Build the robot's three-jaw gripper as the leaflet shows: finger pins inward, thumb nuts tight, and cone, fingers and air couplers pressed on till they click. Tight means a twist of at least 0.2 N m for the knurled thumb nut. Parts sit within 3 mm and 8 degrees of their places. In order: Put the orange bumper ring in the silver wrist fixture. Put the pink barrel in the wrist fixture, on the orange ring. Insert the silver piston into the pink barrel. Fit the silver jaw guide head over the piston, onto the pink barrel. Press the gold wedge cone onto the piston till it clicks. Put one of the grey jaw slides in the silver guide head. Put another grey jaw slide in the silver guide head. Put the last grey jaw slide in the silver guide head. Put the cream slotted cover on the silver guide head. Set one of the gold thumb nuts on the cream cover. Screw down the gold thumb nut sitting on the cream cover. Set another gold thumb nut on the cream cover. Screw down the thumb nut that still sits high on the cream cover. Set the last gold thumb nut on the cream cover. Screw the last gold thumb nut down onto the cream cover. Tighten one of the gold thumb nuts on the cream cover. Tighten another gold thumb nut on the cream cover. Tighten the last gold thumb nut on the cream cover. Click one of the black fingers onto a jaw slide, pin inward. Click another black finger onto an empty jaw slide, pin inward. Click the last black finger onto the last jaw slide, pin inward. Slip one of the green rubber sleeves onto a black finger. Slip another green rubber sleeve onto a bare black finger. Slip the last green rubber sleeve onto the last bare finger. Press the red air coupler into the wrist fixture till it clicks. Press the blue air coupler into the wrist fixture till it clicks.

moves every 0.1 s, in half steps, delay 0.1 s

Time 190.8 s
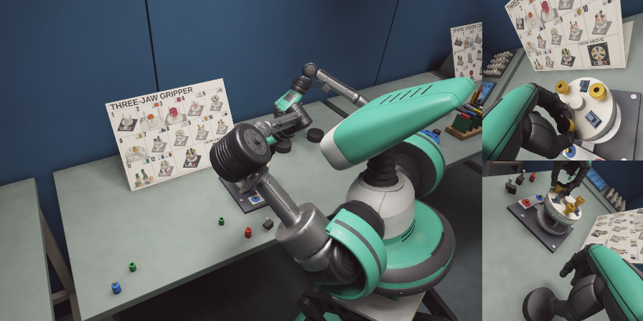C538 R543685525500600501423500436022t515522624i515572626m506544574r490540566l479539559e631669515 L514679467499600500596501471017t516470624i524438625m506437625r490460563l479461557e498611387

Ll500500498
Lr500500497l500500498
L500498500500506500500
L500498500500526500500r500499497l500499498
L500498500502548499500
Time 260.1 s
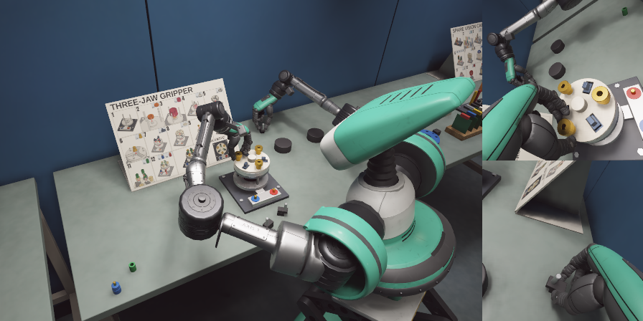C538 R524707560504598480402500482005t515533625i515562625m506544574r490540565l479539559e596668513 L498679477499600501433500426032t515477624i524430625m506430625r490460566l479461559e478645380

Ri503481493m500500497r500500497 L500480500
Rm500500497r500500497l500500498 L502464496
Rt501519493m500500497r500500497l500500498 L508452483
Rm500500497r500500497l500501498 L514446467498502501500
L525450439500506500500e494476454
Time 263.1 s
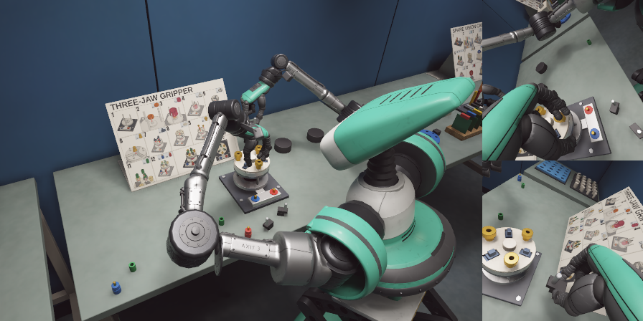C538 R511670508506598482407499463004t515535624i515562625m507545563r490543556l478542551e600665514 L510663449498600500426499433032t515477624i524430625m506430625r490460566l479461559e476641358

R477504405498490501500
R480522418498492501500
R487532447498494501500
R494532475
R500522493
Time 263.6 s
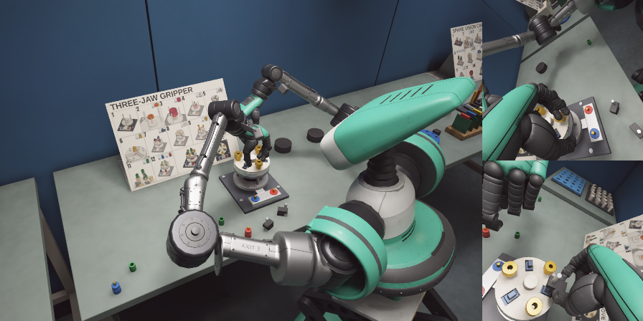C538 R506672486507598483411499455004t515535624i515562625m507545563r490543556l478542551e594668512 L510663449498600500426499433032t515477624i524430625m506430625r490460566l479461559e476641358

hold
R500500500
R500500500
hold
hold
hold
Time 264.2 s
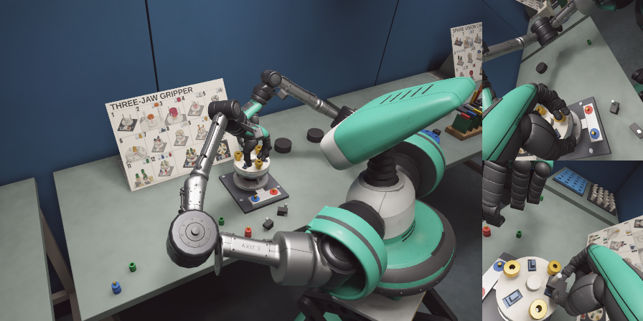C538 R506675485507598482411498455004t515535624i515562625m507545563r490543556l478542551e595670512 L510663449498600500426499433032t515477624i524430625m506430625r490460566l479461559e476641358

hold
R500500500
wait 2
R500504500496500498500
R500506500493500497500
R500508500494500499500
R500506500
R500506500
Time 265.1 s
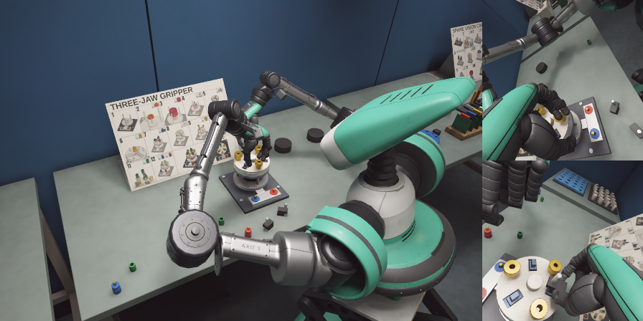C538 R506676485508597479411498455004t515535624i515562625m507545563r490543556l478542551e595671512 L510663449498600500426499433032t515477624i524430625m506430625r490460566l479461559e476641358

R497506499
R499506498
R500506500
hold
hold
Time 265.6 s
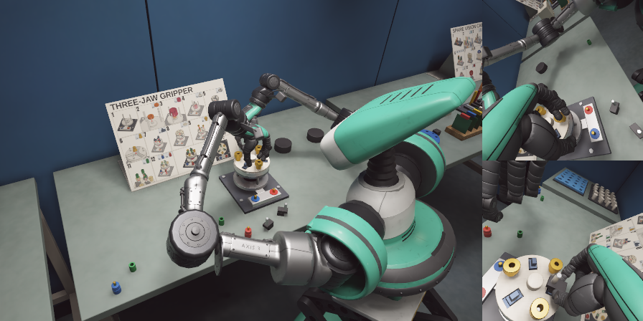C538 R505678485508597479411498455004t515535624i515562625m507545563r490543556l478542551e595672512 L510663449498600500426499433032t515477624i524430625m506430625r490460566l479461559e476641358

hold
R502506499502502499500t504524490i505475489
R501512497502506499500t504526489i505473488
R501512497
R500510500
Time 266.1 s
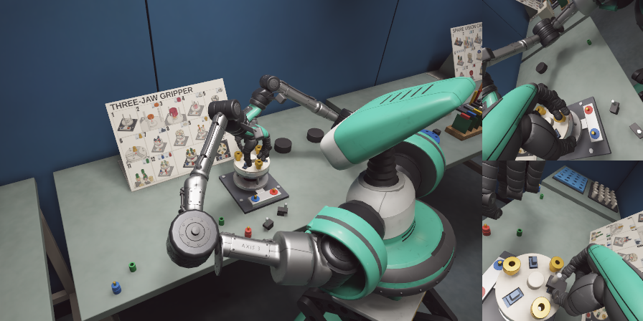C538 R505679485508597479410498457004t516535624i515561625m507545563r490543556l478542551e596672512 L510663449498600500426499433032t515477624i524430625m506430625r490460566l479461559e476641358

R500512500
R500516500
R500518500
R500522500
R500522500
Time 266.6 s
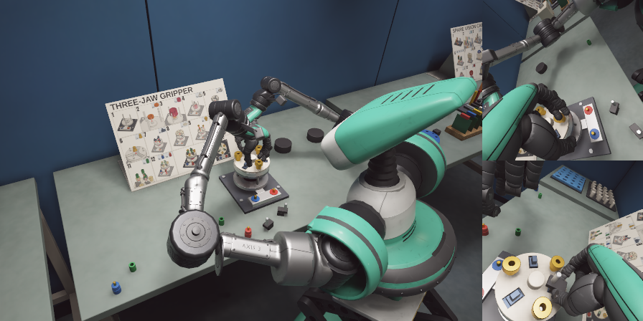C538 R505680485507598479409498458004t516535624i516561625m507545563r490543556l478542551e597673512 L510662449498600500426499433032t515477624i524430625m506430625r490460566l479461559e476641358

hold
hold
R499512498
R499504498
R499498498t502527489i504474489e499490503
R500492500
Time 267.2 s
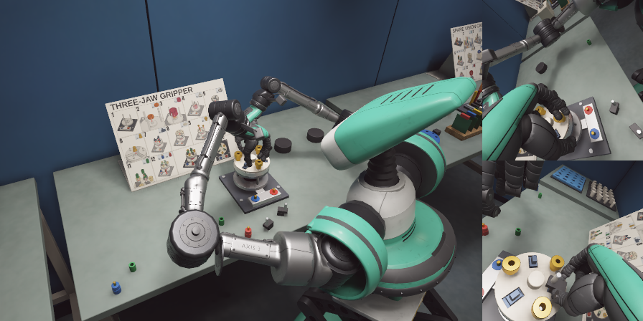C538 R505680485507598479409498458004t516535624i516561625m507545563r490543556l478542551e596673512 L510663449498600500426499433032t515477624i524430625m506430625r490460566l479461559e476641358

R500492500
hold
hold
R501498497t502521492i503480492
R501502497t501507498i501493498
Rt500499500i500501500
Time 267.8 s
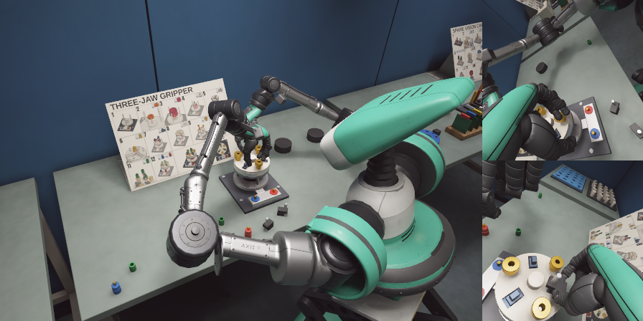C538 R505679485508597479409498458004t515535624i515562625m507545563r490543556l478542551e596672512 L510662449498600500426499433032t515477624i524430625m506430625r490460566l479461559e476641358

Rt500499500i500501500
R500500500t500499500i500502500 L500500500
R500496500t500498500i500502500
R500482500t500494500i500505500m500500502r500499501l500499501
R500464500t500494500i500503500m500501504r500499502l500498504
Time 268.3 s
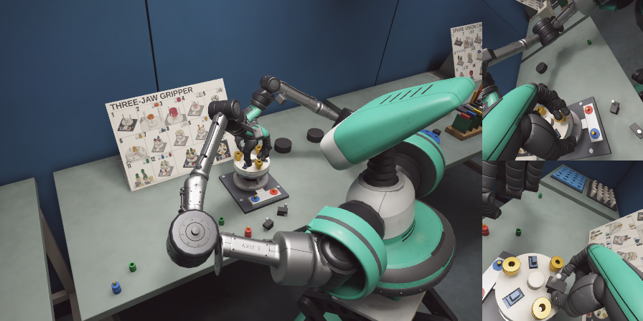C538 R505679485508597479409498458009t515531624i515565625m507545563r490543556l478542551e596672512 L510663449498600500426499433032t515477624i524430625m506430625r490460566l479461559e476641358

R500444500m500499506r500498506l500499503
R502432499r500499504l501499505
R502438499m500500504r500497504l501499504
R500452500m500500502r500498504l501499504
R500474500m500500502l500500502
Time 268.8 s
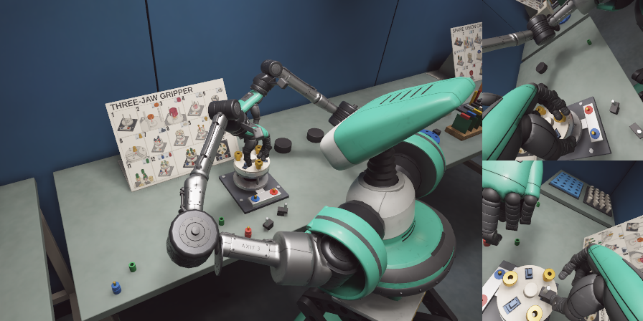C538 R505665485508597479409499458015t515526624i515568625m507545570r490540562l479539558e592665512 L510662449498600500426499433032t515477624i524430625m506430625r490460566l479461559e476641358

Rm500500502
Rr500501501l500500501
Rm499500502r500501501
Rr500501501
B492498500
Rm500499501 B478495500
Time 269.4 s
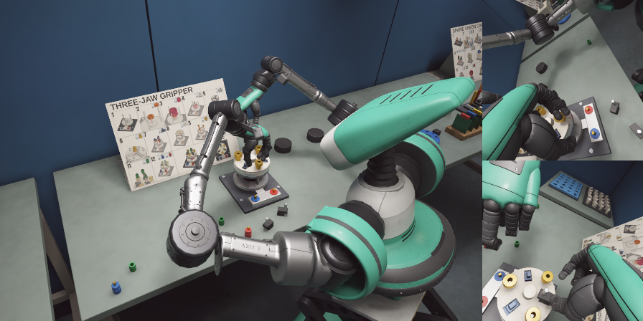C538 R505663485508597479409499458015t515526624i515568625m506544573r490540566l478539560e591663511 L510663449498600500426499433032t515477624i524430625m506430625r490460566l479461559e476641358

B463492500
R515488493 B452490501
B445489501
B442488501
B445489500
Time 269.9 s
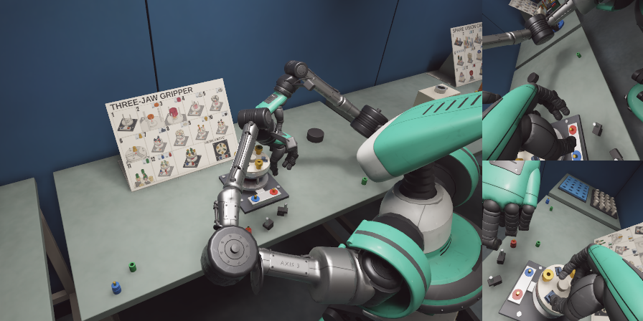C538 R526662474508598479409498458015t515526624i515568625m506543574r490540566l478539560e609663502 L531662438498600500426499433032t515477624i524430625m506430625r490460566l479461559e493641348

B452490500
B464493500
B478495501
hold
Rt500501500
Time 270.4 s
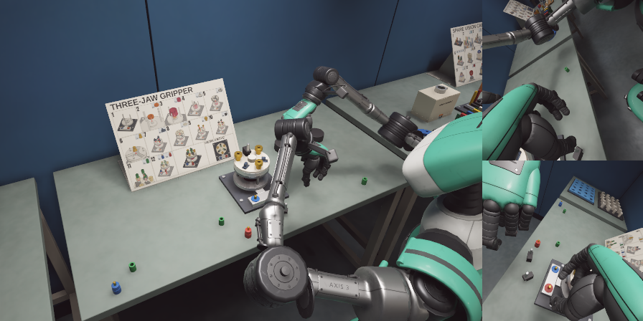C538 R543662464508598480410498457015t515526624i515568625m506543574r490540566l478539560e628663491 L548662428498600501426499433032t515477624i524430625m506430625r490460566l479461559e513641337

hold
hold
hold
hold
hold
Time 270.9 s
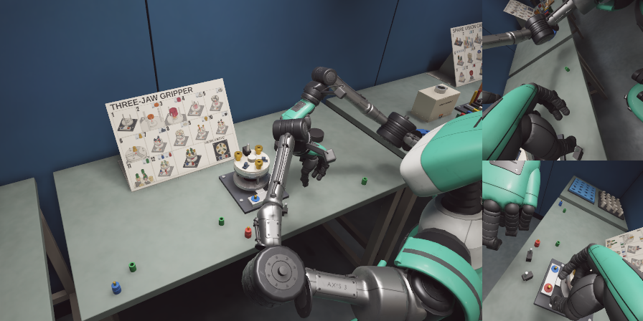C538 R543662465508598479410498457014t515527624i515568625m506543574r490540566l478539560e628663491 L548662428498600500426499433032t515477624i524430625m506430625r490460566l479461559e513641337

hold
Li500498500
L502498499t500507501i499490502m499507497
Lt500519502i496478502m499519480
Lt500529500i495472499m499525462
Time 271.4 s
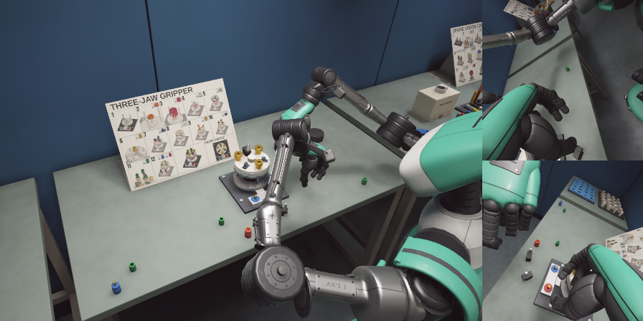C538 R542663465508597479410499457014t515527624i515568625m506543574r490540566l478539560e628663491 L547662428498600500426499433038t515481625i523423627m506435623r490460566l479461559e513641337

Lt500527497i494476496m500517461
Lm500506475
Li497495498m501502489
Lm501501494
Li499500500m501500496
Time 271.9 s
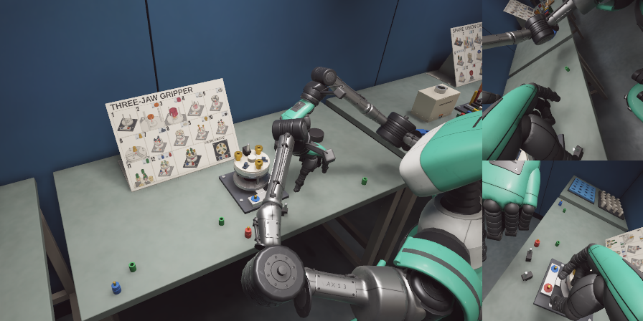C538 R542663465508597479410499457014t515527624i515568625m506543574r490540566l478539560e628663491 L547662428498600500426499433071t515512623i516395624m506457578r490460566l479461559e513641337

hold
hold
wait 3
R516508499503506501500 L494506499501488502500t500493502i500508502
R533518500506516501500 L487514499502474503500t500487502i500514502
R553530501509524503500 L478522500505458504500t500484501i500516501
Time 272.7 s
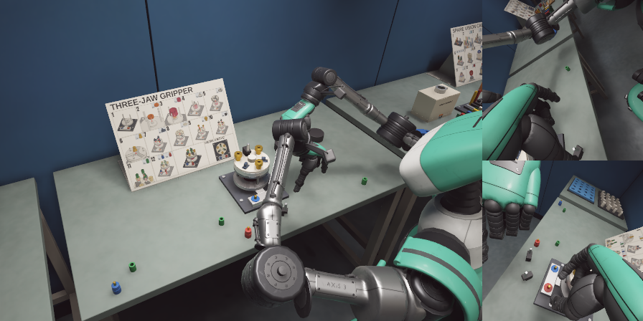C538 R543663465508598480409499459014t515527624i515568625m506543574r490540566l478539560e629664492 L547663428498600500428499431069t515511623i515397624m506457575r490460566l479461559e513641336

R566536503511530502500 L474530500506444506500i500512500
R572542501511534502500 L469536501504436507500t500491500i500511500
R572542501511534502500 L465538501503434508500t500489500i500512500e508492464
R572544501513532501500 L466538503503432508500t500488500i500512500e507488474
R572544501513532499500 L466538503504432509500t500490500i500511500e507486488
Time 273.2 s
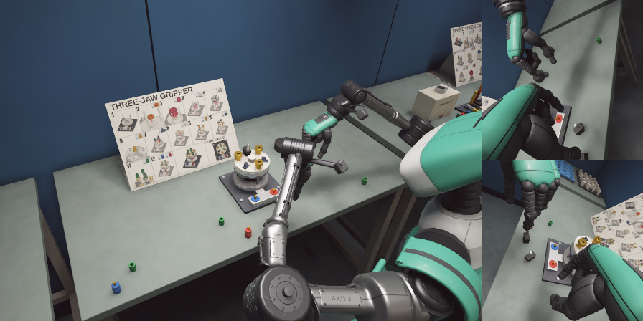C538 R559673466500599488401498484014t515527624i515568625m506543574r490540566l478539560e652669496 L539671429493600501469499405038t515491625i515419626m506457575r490460566l479461559e514641326

R571542499512534497500 L466540503502432511500t500491500i500505500e503488501
R567540500511532498500 L465542501499432510500t500502500e500488519
R556534502511526498500 L463544502497432509500t500496499i500508499m500500499r500500499e497488533
R542522502508518497500 L464544504497432509500t500498500i499502500r500500501e498484544
R522514500503510498500 L464548504497434509500t500495500r500500501
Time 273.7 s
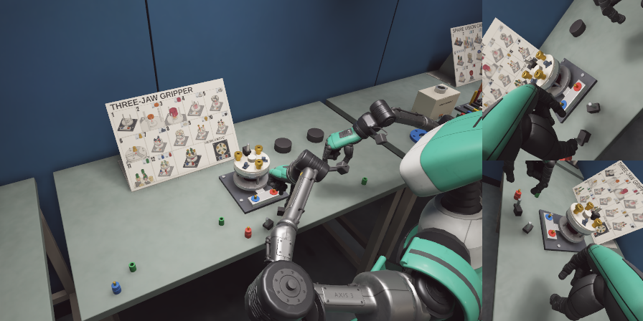C538 R577684466499600499401499513014t515527624i515568625m506543574r490540566l478539560e675666493 L529682429486599496530500405023t515481625i515430625m506457574r490460566l479461559e515638327

L467548504497438509500t500495499i500503499r499500500
L473544503495450508500t500498500i500499500m500500501
L482534502496466505500t500499500
L493520500497484502500
Lr501500500
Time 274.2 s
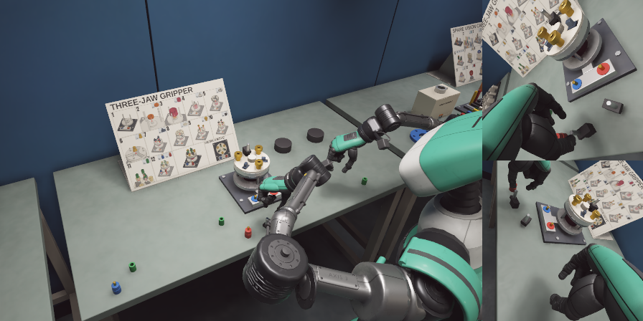C538 R579686466499600500401499517014t515527624i515568625m506543574r490540566l478539560e678666493 L522693430485598486571501429017t515476624i515431625m507457574r489460566l478461559e514638340

hold
hold
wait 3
L503500501
hold
hold
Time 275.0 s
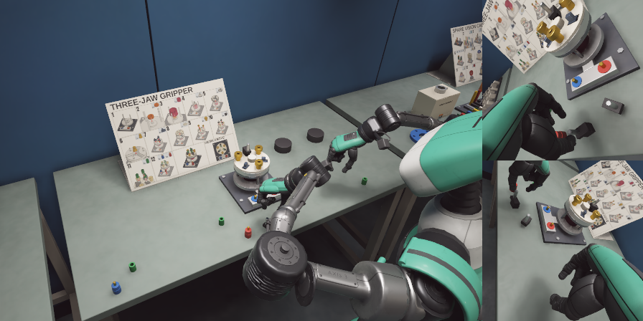C538 R579686466499600500401499517014t515527624i515568625m506543574r490540566l478539560e678666493 L522694430485598485572501431017t515476624i515431625m507457575r490460566l479461559e514638341

hold
L499514498
L499532498
L502544499e497512507
L500544500e498510508
L500540500
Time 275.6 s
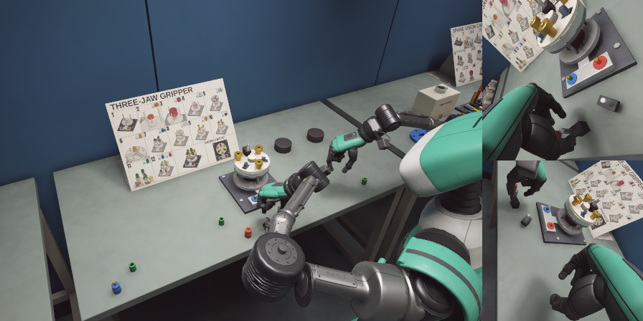C538 R579686466499600500401499517014t515527624i515568625m506543574r490540566l478539560e678666493 L522698430485598485572501431017t515476624i515431625m507457575r490460566l479461559e513640342

L502536499
L502522499
hold
L500500500
Lt500497500i500503500
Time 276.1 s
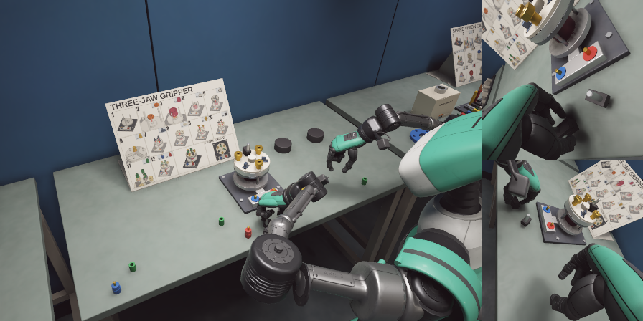C538 R579686466499600500401499517014t515527624i515568625m506543574r490540566l478539560e678666493 L522707430485598485572501431017t515476624i515431625m507457575r490460566l479461559e513642343

Lt500495500i500505500
Li500506500
Lt500496500i500506500
Lt500496500i501506500
Lt500496500i501506500
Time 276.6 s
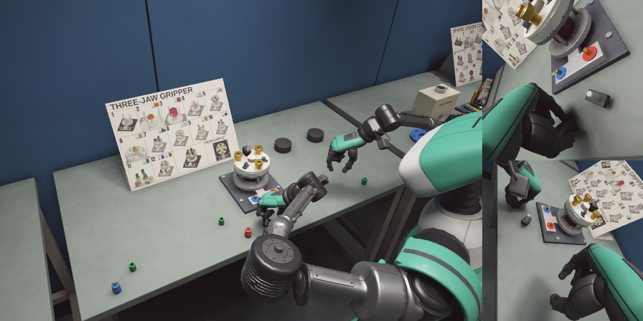C538 R579686466499600500401499517014t515527624i515568625m506543574r490540566l478539560e678666493 L522707430485598485572501431008t515470624i515438626m507457575r490460566l479461559e513642343

Lt500501500i500502500
Lt500493498i501508497m500500499r500500499
Lt501485495i502515494m500500497r500500497l501500497
Lt502479493i503519492
Li503518493m500500497r500500497
